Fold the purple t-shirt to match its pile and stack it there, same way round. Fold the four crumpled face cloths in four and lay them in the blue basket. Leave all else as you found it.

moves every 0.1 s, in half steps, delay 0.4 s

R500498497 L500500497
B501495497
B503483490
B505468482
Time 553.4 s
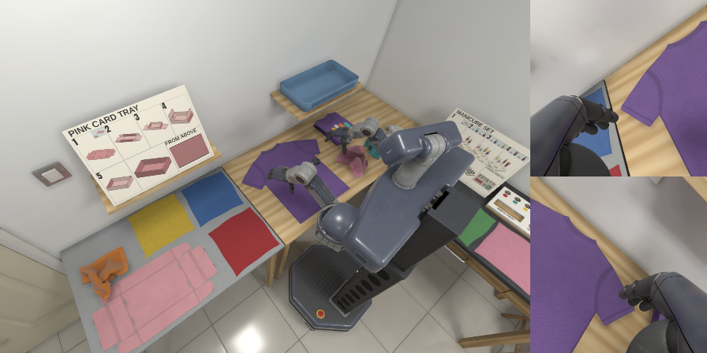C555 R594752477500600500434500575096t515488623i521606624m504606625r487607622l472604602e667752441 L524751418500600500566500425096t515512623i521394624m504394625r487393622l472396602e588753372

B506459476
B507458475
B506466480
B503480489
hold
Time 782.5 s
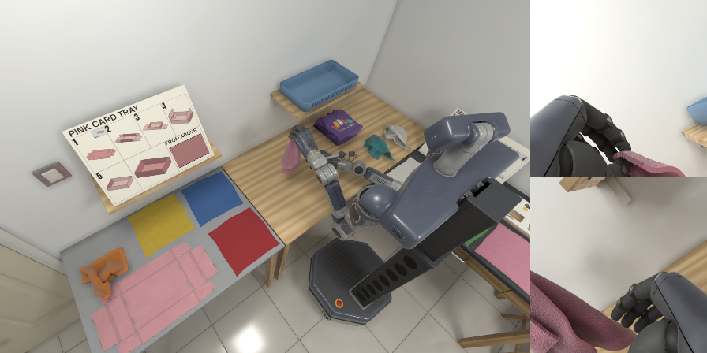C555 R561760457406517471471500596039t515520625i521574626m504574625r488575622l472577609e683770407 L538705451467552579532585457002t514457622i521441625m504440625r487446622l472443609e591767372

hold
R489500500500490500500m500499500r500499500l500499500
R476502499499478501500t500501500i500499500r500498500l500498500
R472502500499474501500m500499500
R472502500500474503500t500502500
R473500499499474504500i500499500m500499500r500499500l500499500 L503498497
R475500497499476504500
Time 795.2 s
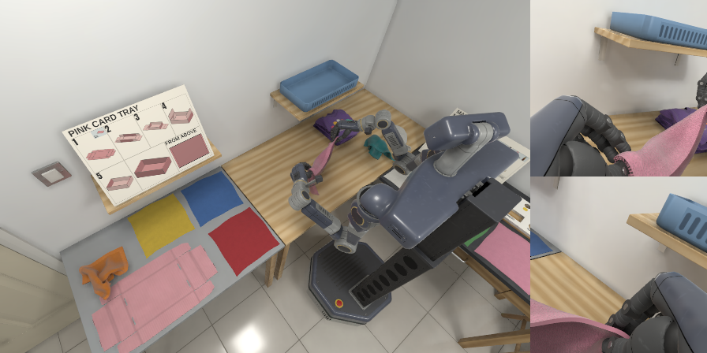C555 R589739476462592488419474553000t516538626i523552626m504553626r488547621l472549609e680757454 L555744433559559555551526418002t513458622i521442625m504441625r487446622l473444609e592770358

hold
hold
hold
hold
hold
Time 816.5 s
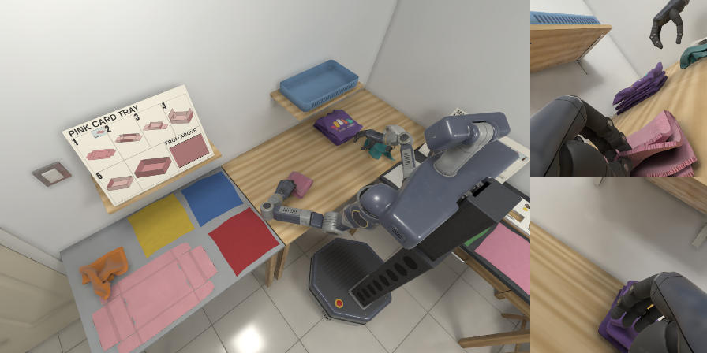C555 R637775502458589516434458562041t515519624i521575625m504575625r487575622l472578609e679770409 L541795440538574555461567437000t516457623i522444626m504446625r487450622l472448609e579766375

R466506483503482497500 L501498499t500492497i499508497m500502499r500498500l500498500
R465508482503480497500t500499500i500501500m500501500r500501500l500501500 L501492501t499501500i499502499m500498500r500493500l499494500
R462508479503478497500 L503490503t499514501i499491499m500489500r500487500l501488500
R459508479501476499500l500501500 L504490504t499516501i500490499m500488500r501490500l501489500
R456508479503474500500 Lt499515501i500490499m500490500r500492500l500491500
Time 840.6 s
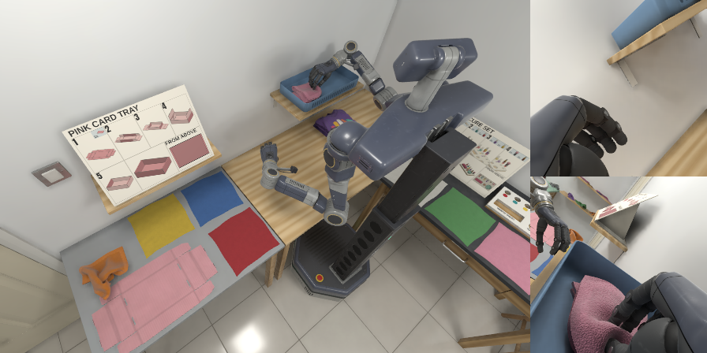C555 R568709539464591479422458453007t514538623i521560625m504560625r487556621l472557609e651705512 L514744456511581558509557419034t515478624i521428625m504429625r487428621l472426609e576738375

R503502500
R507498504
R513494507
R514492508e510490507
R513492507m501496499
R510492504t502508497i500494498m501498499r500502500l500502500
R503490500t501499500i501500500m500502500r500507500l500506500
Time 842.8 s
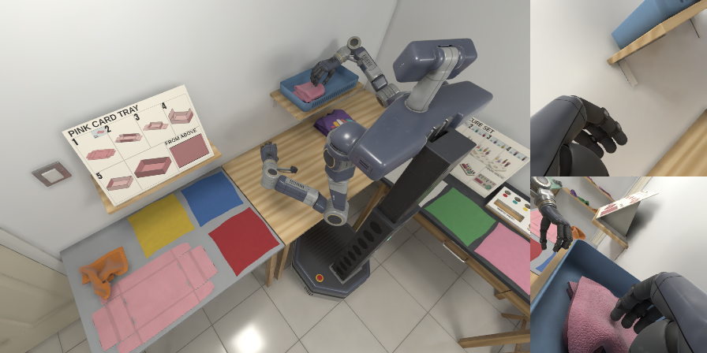C555 R574705543465591479422459453040t515519624i521574625m504574625r488574622l472576610e653701514 L514744456511581558509557419034t515478624i521428625m504429625r487428621l472426609e576738376

R523450494496502507500
R521450496496502507500
R521452496497504506500
R521452493497504506500e513486507
R520454494497502506500e514486506
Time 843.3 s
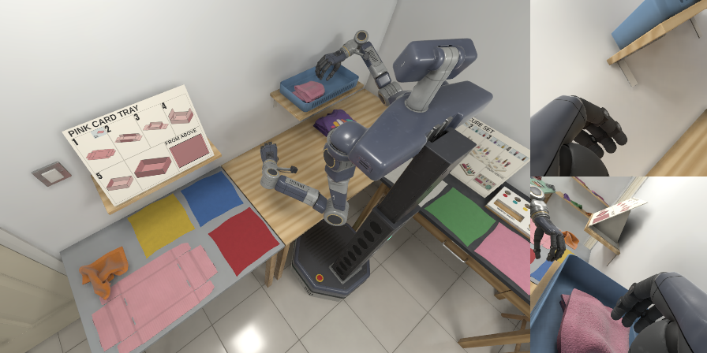C555 R579693542460589478422454457040t515519624i521574625m504575625r488575622l472576610e655699515 L514744456511581558509557419034t515478624i521428625m504429625r487428621l472426609e576738376

R513472496
hold
R500498497
hold
hold
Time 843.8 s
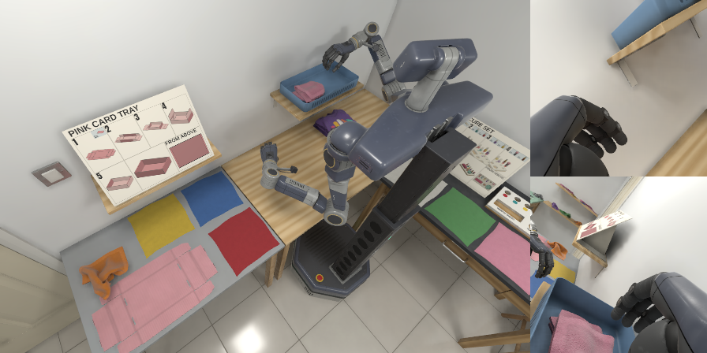C555 R583683542456587477423450459040t515519624i521574625m504575625r488575622l472576610e658696517 L515744456511581558509557419034t515478624i521428625m504429625r487428621l472426609e576738376

hold
hold
R499500496
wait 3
R489512489506500489500t500503500i500499500
R476526482513500479500t500508499i500497500m500499500r500499500l500499500
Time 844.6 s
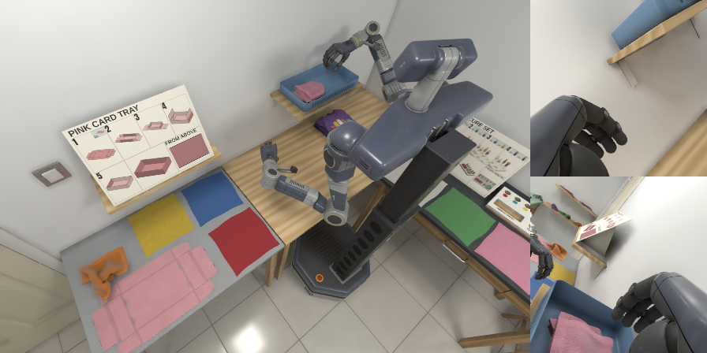C555 R583683542456587477423450459040t515519624i521574625m504575625r488575622l472576610e658696517 L514744456511581558509557419034t515478624i521428625m504429625r487428621l472426609e576738376

R469532477514498475500t500502500i500499500m500500501
R469532477514498475500t500506499i500497500m500498500
R469532477516498473500t500497500i501500500r500499500
R469532477516498473500i500501500m500499500r500499500l500499500
R470532476514498475500t500497501i500501500m500499500
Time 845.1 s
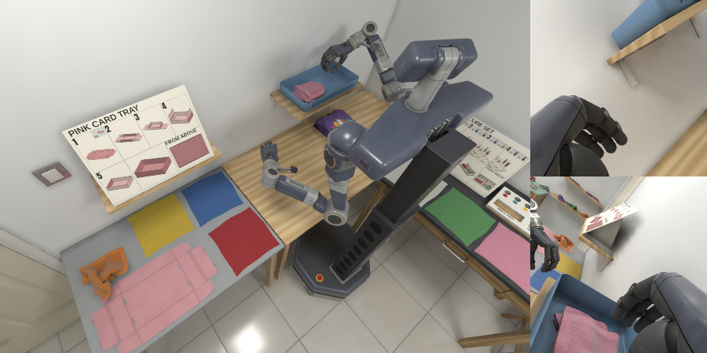C555 R579688539468593483418463456034t515524624i521572625m504574625r488574622l472576610e656695517 L514744456511581558509557419034t515478624i521428625m504429625r487428621l472426609e576738376

R473532479514498477500
R484530487508498486500i500499500
R496528496
R504528501
R507528501e511514494
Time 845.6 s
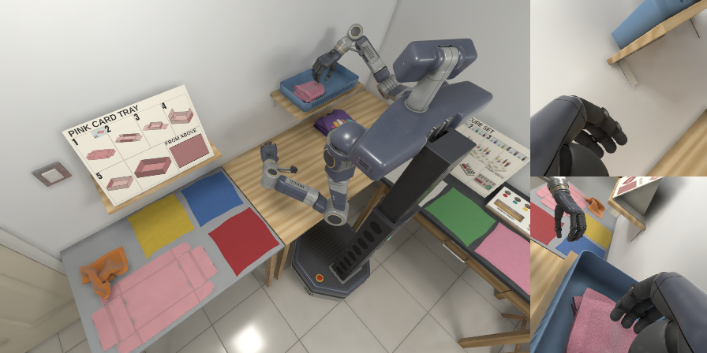C555 R571698534492600496413491451036t515522624i521573625m504573625r488573622l472575610e650692519 L514744456511581558509557419034t515478624i521428625m504429625r487428621l472426609e576738376

R506528500e511512494
R504526499
R506518500
R508510503t500499500
R510504504
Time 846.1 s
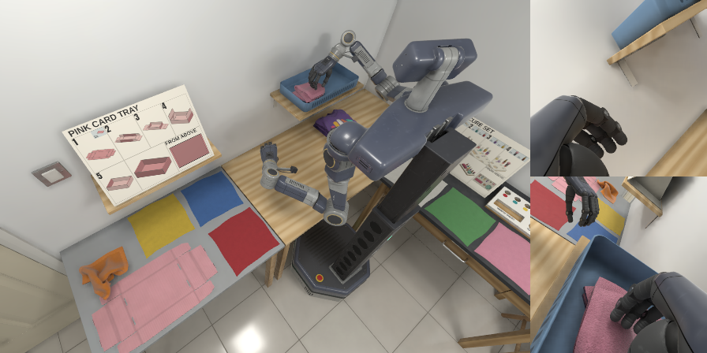C555 R571705534494600496413493451035t515522624i521572625m504572625r488573622l472575610e651695517 L514744456511581558509557419034t515478624i521428625m504429625r487428621l472426609e576738376

R511504506
R511504506t500498500
R511504506
hold
Rt500498500i500501500
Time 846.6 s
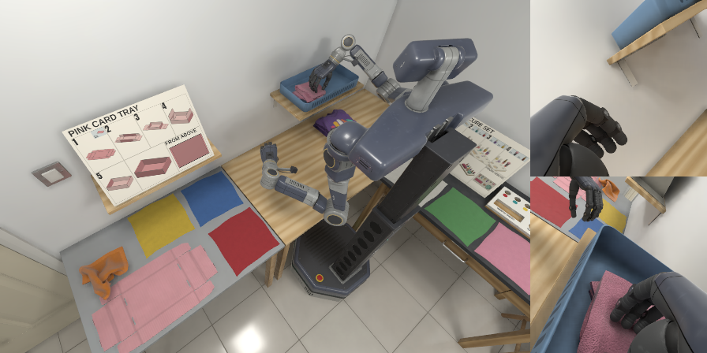C555 R573708535494600496413493450034t515523624i521572625m504572625r488573622l472575610e653697517 L514744456511581558509557419034t515478624i521428625m504429625r487428621l472426609e576738376

Rm500499501
Ri500501501
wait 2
R503500500t500498501m500499500
R507484501497500503500
R514466503496502507500
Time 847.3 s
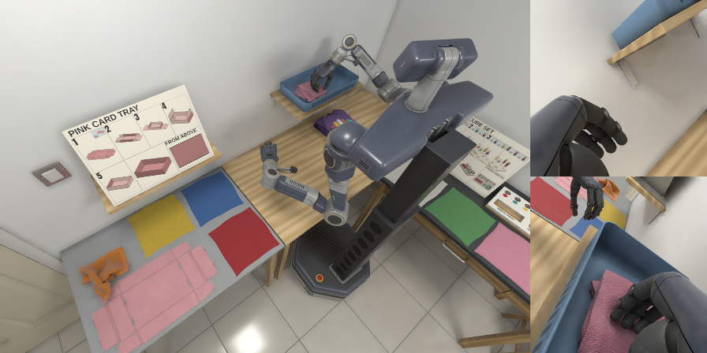C555 R574709536493600496413492450035t515522624i521572626m504572626r488573622l472575610e653697516 L514744456511581558509557419034t515478624i521428625m504429625r487428621l472426609e576738376

R517456506494502511500i500500499
R516452504494502511500t500501499
R516452501494502511500
R516454501493502510500i500501500m500502499r500501500l500501500
R518454504493502513500
R523454506493502516500t500498500i500502500r500502500l500502500e517492503
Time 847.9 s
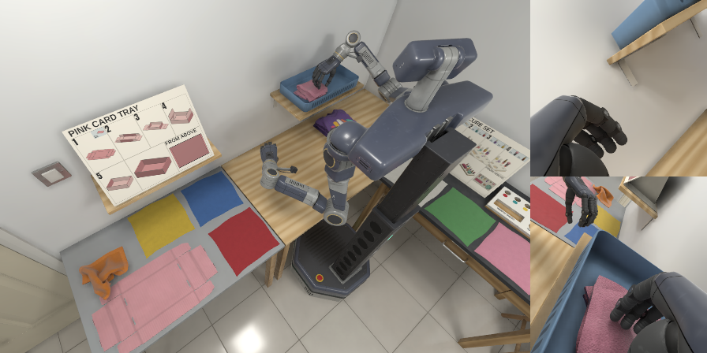C555 R577702537487599493414485452037t515520625i521572626m504572626r488573621l472575610e655695517 L514744456511581558509557419034t515478624i521428625m504429625r487428621l472426609e576738376

R527456504490502516500m500501500r500501500
R525458503492502514500
R516474501496500510500
R506490497
R500498497
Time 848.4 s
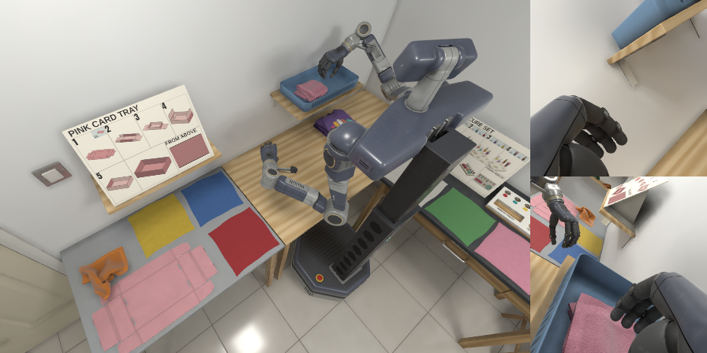C555 R581689539475596487415472455038t515521624i521573625m504573625r488574622l472576610e658693518 L514745456511581558509557419034t515478624i521428625m504429625r487428621l472426609e576738376

hold
hold
hold
R492516503501498496500t500496500i500504500m500504500r500504500l500504500
R482532510504494493500m500505500r500505500
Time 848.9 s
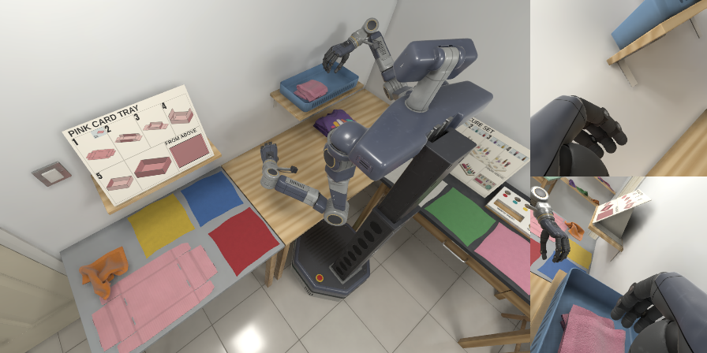C555 R584685539469594484417466456039t515520624i521574625m504574625r488575622l472577610e659693518 L514744456511581558509557419034t515478624i521428625m504429625r487428621l472426609e576738376

R476538513504494493500t500493500i500507500m500507500r500507500l500507500
R476538513504494493500t500496500i500503500m500504500r500503500l500503500
R476538513504494493500t500493500i500507500m500507500r500507500l500507500
R477536511506492492500t500497500i500503500m500503500r500503500l500503500
R477536511507492493500t500492500i500508500m500508500r500508500l500507499
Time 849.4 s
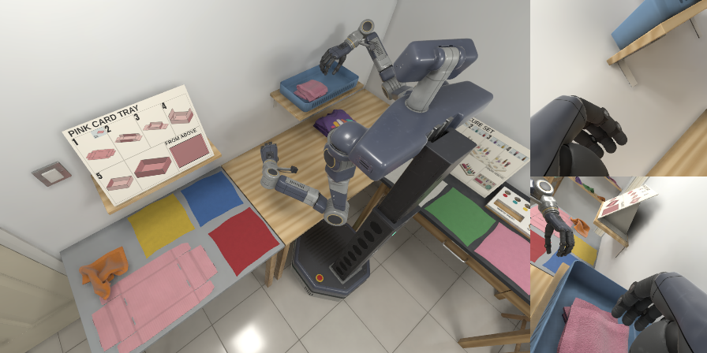C555 R581690541474595485417470453048t515516624i521578625m504578625r488579622l472581610e656693518 L514744456511581558509557419034t515478624i521428625m504429625r487428621l472426609e576738376

R480536511506494494500
R489534506l501503499
R497530500l501501500
R501528499500500500500e506508497
R503528497
